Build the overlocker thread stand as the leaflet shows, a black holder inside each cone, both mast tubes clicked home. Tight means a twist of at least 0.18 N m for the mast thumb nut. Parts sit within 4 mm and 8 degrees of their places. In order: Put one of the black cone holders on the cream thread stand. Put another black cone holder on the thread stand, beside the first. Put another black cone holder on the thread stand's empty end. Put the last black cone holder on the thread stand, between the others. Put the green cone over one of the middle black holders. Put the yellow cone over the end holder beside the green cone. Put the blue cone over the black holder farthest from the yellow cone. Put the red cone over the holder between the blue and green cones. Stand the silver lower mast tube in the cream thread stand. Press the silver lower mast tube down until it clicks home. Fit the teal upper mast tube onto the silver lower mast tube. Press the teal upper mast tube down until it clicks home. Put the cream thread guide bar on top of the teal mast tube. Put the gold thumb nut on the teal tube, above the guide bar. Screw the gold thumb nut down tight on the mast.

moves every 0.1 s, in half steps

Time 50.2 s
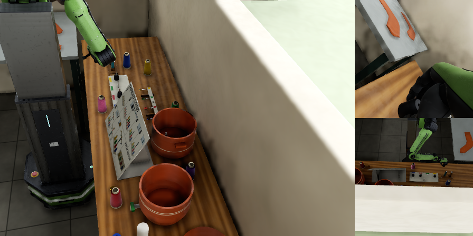C543 R399800693518593531446483583022t515526624i524562626m506564625r490543556e432730597

B500500491
B500500477
B500500461
B500500449
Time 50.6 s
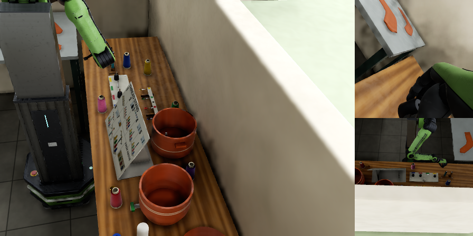C543 R404800689520593530452483586022t515526624i524562626m506564625r490543556e432731592

B500500440
R502500500 B500500433
B500500429
B500500428
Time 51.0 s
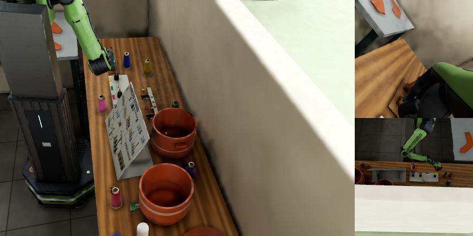C543 R421800676526593525470483594022t515526624i524562626m506564625r490543556e428730575

B500500430
B500500434
B500500441
B500500452
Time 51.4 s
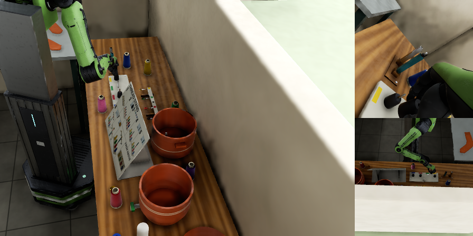C543 R434800660530593519490483598022t515526624i524562626m506564625r490543556e421730559

B500500465
B500500478
R498500502
hold
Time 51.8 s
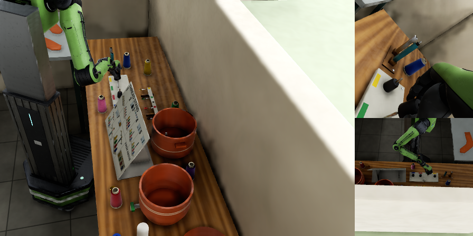C543 R439800653532593517497483598022t515526624i524562626m506564625r490543556e418731554

hold
hold
hold
hold
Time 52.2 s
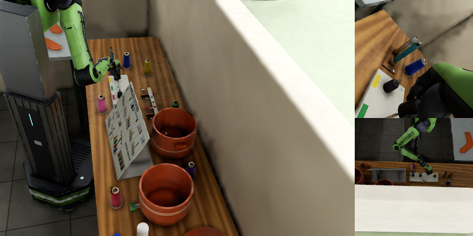C543 R438800653532593517497483599022t515526624i524562626m506564625r490543556e418731554

R501502496
R500504492502498502500
hold
hold
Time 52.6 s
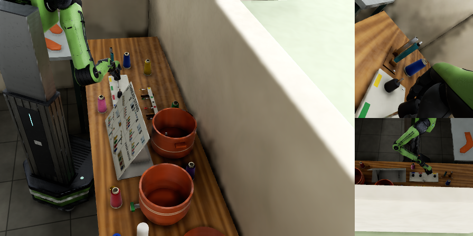C543 R438801652531593518496482598022t515526624i524562626m506564625r490543556e418730553

hold
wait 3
R500498500
hold
hold
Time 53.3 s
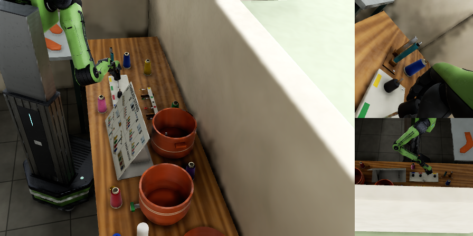C543 R438800652531593518496482598022t515526624i524562626m506564625r490543556e419730553

hold
R499506504498504502500
R497514507498506502500
R497520505
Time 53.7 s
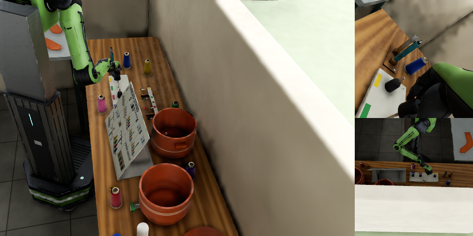C543 R438802653531594517499482598022t515526624i524562626m506564625r490543556e417731555

R498524500500504500500
R500532500
R500540500500504500500t503519495m500494498
R500544500
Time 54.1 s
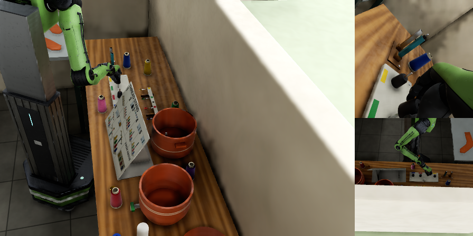C543 R438810653531594516501483598022t515526624i524562626m506564625r490543556e412735557

R498542500500502500500
R498538500500502500500
R500532500500502500500
R500522500
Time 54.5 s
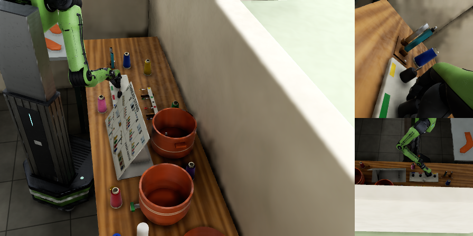C543 R438818653531594516503482598022t515526624i524562626m506564625r490543556e409738561

R500514500
R500506500
hold
hold
hold
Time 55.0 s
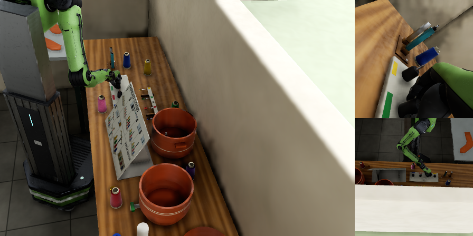C543 R438819653531594516503482598022t515526624i524562626m506564625r490543556e408739562

hold
R500502498
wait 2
Rt503514497i499492498m500495498
R500502500t501505499i500497499m500498499
Rt500499500i500501500m500501500
R500498500
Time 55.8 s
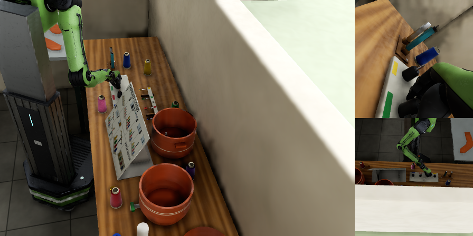C543 R438819653531594516503482598024t515525624i525563626m506565625r490543556e408739562

R500476500t500499500i499501500m500501500
R506452499498500502500t500497500i500502500m500502500
R534440486492502502500t500492500i500511500m500507500r500499502
R566440473485504499500t500485500i500520499m500515500r500499505
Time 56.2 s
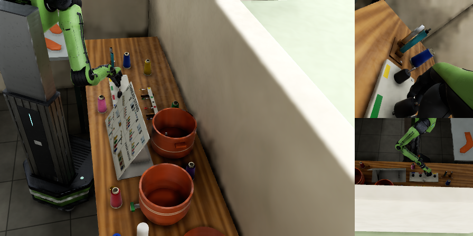C543 R441811652530594513503485599033t514521624i525570627m506569626r490542556e415735558

R585454458482510500500t500489500i499519498m500514500r500498506
R589470451480516501500i499510499r500498506
R591482449479522499500i500501500r500499505
R591488449481528498500i500497501
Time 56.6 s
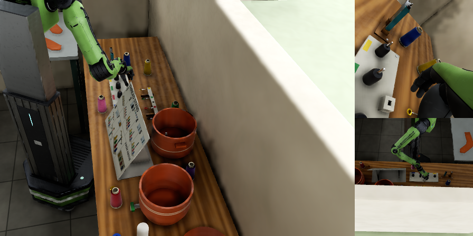C543 R457803642530595498512498599059t514511624i524587625m507583626r490540563e438720555

R595490448483532498500i500497500r500500502
R595492448487534497500t501500500r500500501
R596490452493534495500
R598488451495536495500
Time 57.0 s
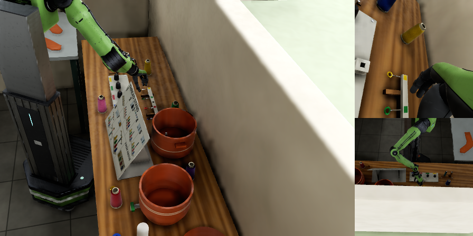C543 R481801628529593479539509592058t515510624i524583625m507583626r490540566e452707558

R596486454499536494500
R597486456503538493500
R597484458506538492500
R597482456508536492500
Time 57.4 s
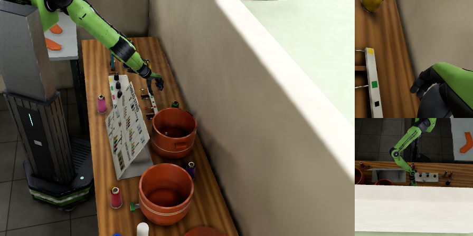C543 R502798617526593472563506577058t515510624i524583625m507583626r490540566e461697563

R596482452508534492500
R595484448510532491500
R586492446511528493500
R572502449509522494500
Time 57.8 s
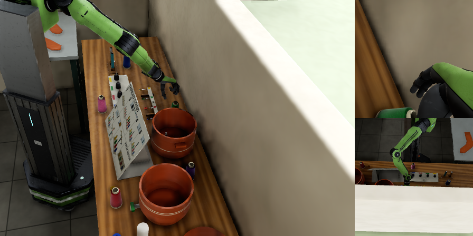C543 R522794606524593474580497560058t515510624i524583625m507583626r490540566e464692566

R542504468
R514502491
R502500502500500498500
hold
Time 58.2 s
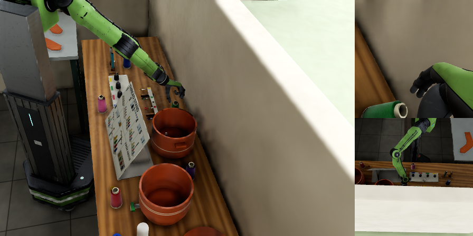C543 R528795601524594474583494556058t515510624i524583625m507583626r490540566e463695565

hold
hold
R502520498500498498500
R503540497
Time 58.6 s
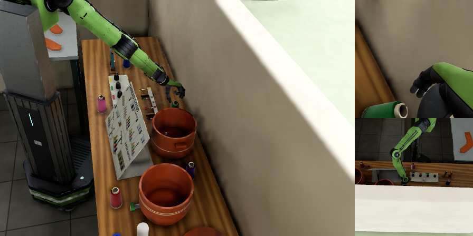C543 R528797601525593474582494556058t515510624i524583625m507583626r490540566e461698565

R502546498500498500500
R502542500t500504500i500496500m500495500
R502534502500498500500t500505500i500495500
R500526502t500505500i500495500m500494500
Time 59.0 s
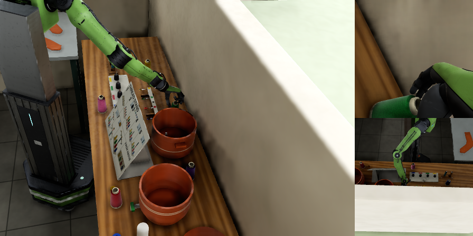C543 R528806601525593474582494558051t515513624i524580625m506579626r490540566e455710566

R500516500t500504500i500495500m500494500
Rt500504500i500495500m500494500
Rt500504500i500495500m500494500
Rt500504500i500495500m500494500
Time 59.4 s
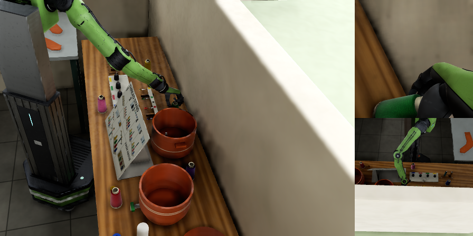C543 R528808601525593474581494558040t515518625i524573625m506572626r490540566e454713567

Rt500504500i500496500m500500499
Rt499500500i500495500m500501499
Rt500504499i500499500m500496499
Rt501511498i499496499m500492499r500501498
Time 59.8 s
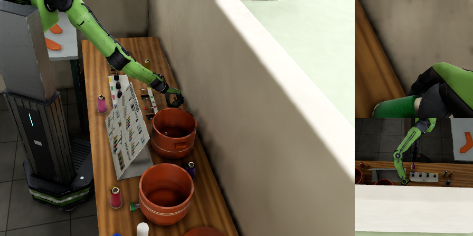C543 R528808601525593474581494558038t515518625i524571626m506571625r490540566e454713567

R500494500r500500497
R500474500t501512498i499495499r500500497
R495456507498498500500t501513498m499494498r500500497
R475456532492490500500t501514498i500494499m499492498r500500497
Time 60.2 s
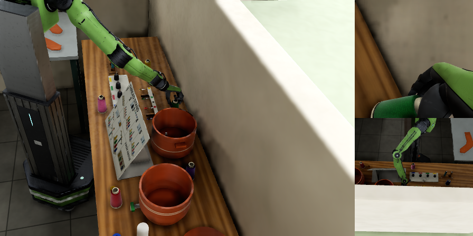C543 R528803601526593474581494558036t515519624i523571625m506570626r490540562e457707565

R450466561487480499500t501515497m500492497r500500497
R435472574485472499500t501516497i499492498m500491497r500500497
R429474574488468501500t501518496r500501497
R423476567490468502500i499492498m500491497
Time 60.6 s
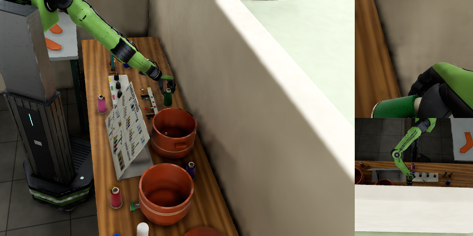C543 R516796616532590471568500573035t515520624i524570625m506569625r490541558e460700565

R418478562493468504500r500501498
R412478557495470505500r500501499
R411478551495470505500
R408478547497468507500r500501499
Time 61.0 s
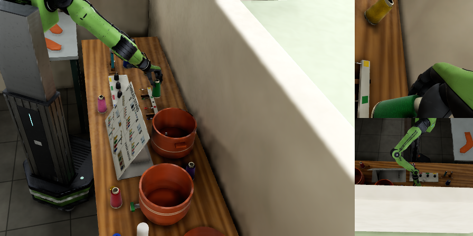C543 R497791630536590474549505587035t515520624i524570625m507569625r490542556e462697565

R407478544499468506500
R406478540499470506500
R405476534501470506500
R403474532503470505500
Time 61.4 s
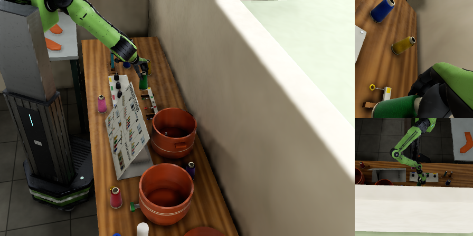C543 R477786639537591482527508596035t515520624i524570625m507569625r490543556e461698563

R402474530506470507500
R404474530508470506500
R404476530509472504500
R411484531513476501500
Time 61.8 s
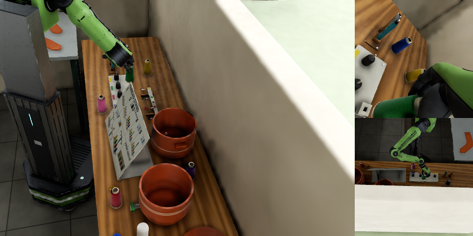C543 R455781647536593495505503600035t515520624i524570625m507569625r490543556e454705559

R416498529515482501500
R429520522513492501500
R443534519509498502500
R468526511
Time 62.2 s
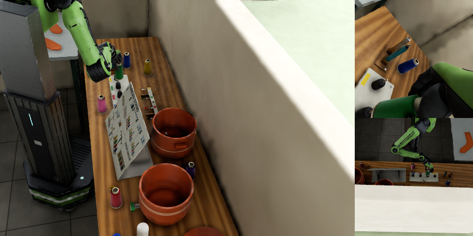C543 R440784653536593506497494600035t515520624i524570625m507569625r490543556e429724554

hold
R500502498
hold
hold
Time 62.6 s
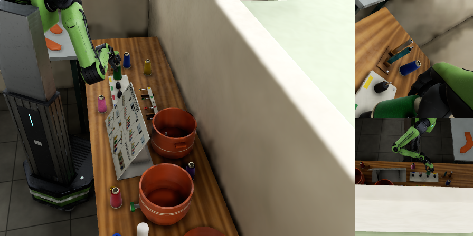C543 R438785653535593507497494600035t515520624i524570625m507569625r490543556e426726554

hold
hold
hold
R500498500
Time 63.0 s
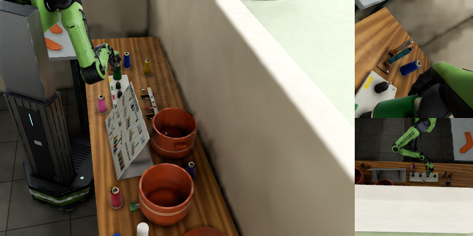C543 R438785653535593507497494600035t515520624i524570625m507569625r490543556e426726554

R500498500
hold
hold
R500510502
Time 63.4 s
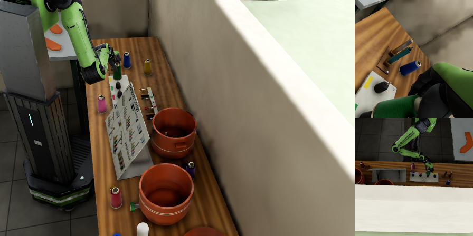C543 R438785653535593507497494600035t515520624i524570625m507569625r490543556e426726554

R503520503500500498500
R501530504
R498540502
R498546500
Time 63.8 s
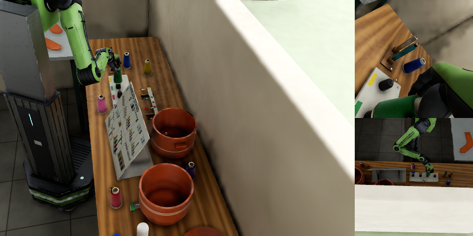C543 R438793654536593507497494600035t515520624i524570625m507569625r490543556e421730555

R500548500m499490496
R500544500
R500536500500502500500
R500528500
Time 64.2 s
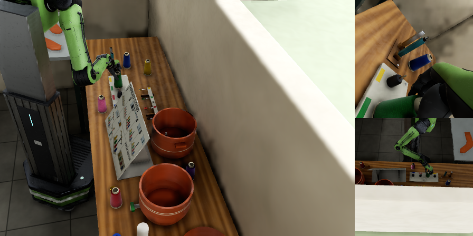C543 R439802654536593506498494600035t515520624i524570625m506569625r490543556e415734558

R500520500
hold
hold
R500500498
hold
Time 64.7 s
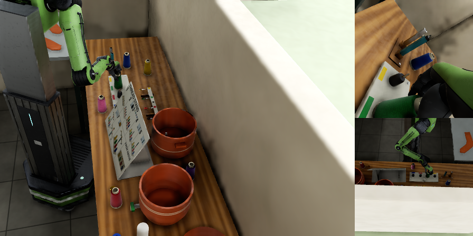C543 R439804654536593506498494600035t515520624i524570625m506569625r490543556e413735558

R500500500500500500500
hold
R500502500t500509499i499496500m500495499
Rt499500500i500499500m500499500
Rt500498500i500501500m500501500
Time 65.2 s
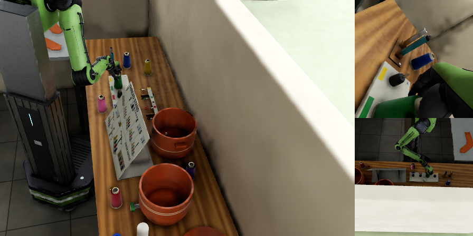C543 R439804654536593506498494600037t515518625i524570626m506570626r490543556e413735558

Rt501498500i500503500m500502500
R500484500t501501500i500501500m500500499
R500456500t501499500i500501500m500501500
R516448515502502500500t500491500i500510500m500512500r500499503
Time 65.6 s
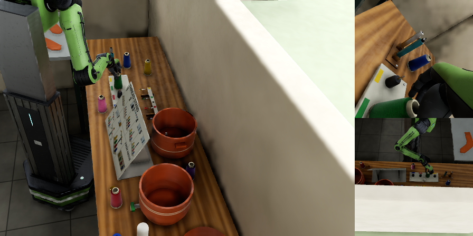C543 R439798654536593506498494600041t516517625i524573626m506571625r490543556e416734557

R546466541503510497500t500492500i500511500r500499505
R568484563505514497500t500495500r500499505
R576496571505516497500t500499500r500499506
R574500573505518497500r500499505
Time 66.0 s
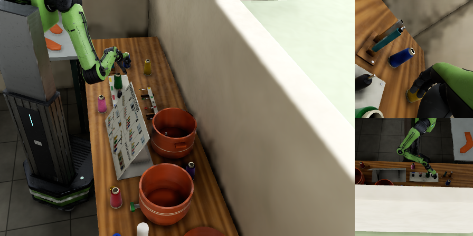C543 R451795665539592506507491599058t515510625i524583625m506583625r490541562e424737567

R572500574505516497500r500499504
R571498576507516496500
R571494578508516498500
R567492579508514498500
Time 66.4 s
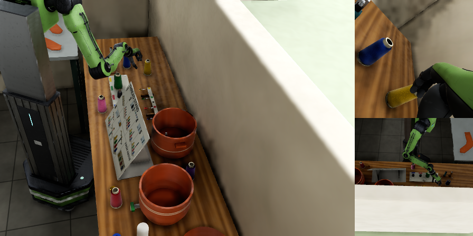C543 R469795684541591505520485597058t515510625i524583625m506583625r490540566e428742584

R561490580508514500500
R557494581508512500500
R551504581508508500500
R536508561
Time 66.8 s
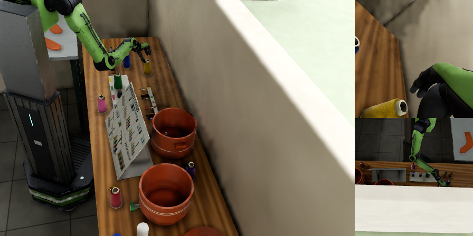C543 R480795701541591507528480594058t515510625i524583625m506583625r490540566e430744604

R516504527
R505498503502500500500
hold
hold
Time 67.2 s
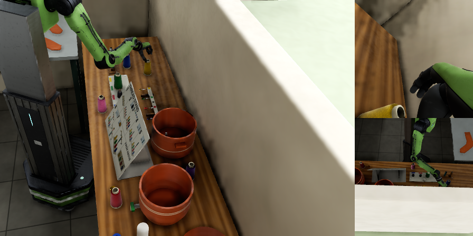C543 R481795703541591508528479594058t515510625i524583625m506583625r490540566e430744608

hold
hold
R502502500
hold
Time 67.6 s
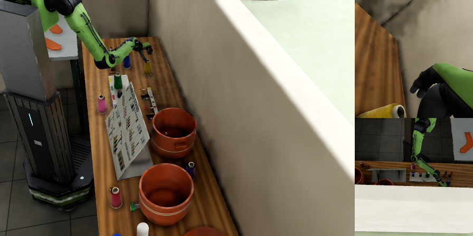C543 R482795703541591508528479594058t515510625i524583625m506583625r490540566e430744608

hold
hold
R498520500500498500500
R498540498500496500500
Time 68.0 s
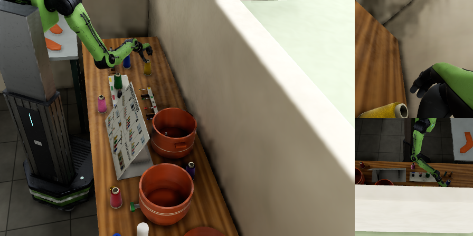C543 R482798703541591508527479594058t515510625i524583625m506583625r490540566e430744609

R497546497500496500500
R500540498500496500500t500504500i500496500m501496500
R500534500t500505500i500495500m501495500
R500528500500498500500i500495500m500495500
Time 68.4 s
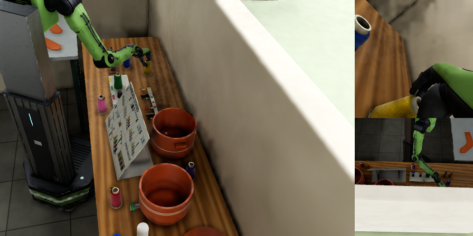C543 R481807702541591509525479595050t515514625i524579625m507579625r490540566e428745611

R500516498t500504500i500495500m500495500
Rt500504500i500495500m500495500
Rt500504500i500495500m500495500
Rt500504500i500495500m500495500
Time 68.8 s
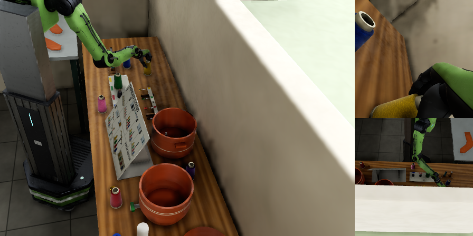C543 R481808702541591510525479595040t515518625i524573626m506573625r490540566e427745612

Rt500504500i500495500m500495500
Rt500501500i500499500m500499500
Rt500508499i500497499m500497499r500500499
Rt501515497i499494498m500494497r500500497
